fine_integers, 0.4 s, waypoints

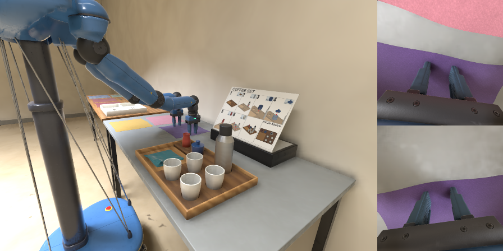R 659 -53 813, 0 0 -100, -100 -1 0, 40. L 658 169 813, 0 0 -100, 100 0 0, 39. Base. Camera -16 -1034 1233, 52 80 -30, 84 -54 2
65949,-5320,81327,22325,-22038,35,3974,65799,16940,81326,22137,22246,-36,3854,0,0,0

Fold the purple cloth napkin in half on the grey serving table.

65951,-5321,81081,22321,-22031,25,2973,65799,16924,81083,22145,22247,-25,2853,-11,1,2
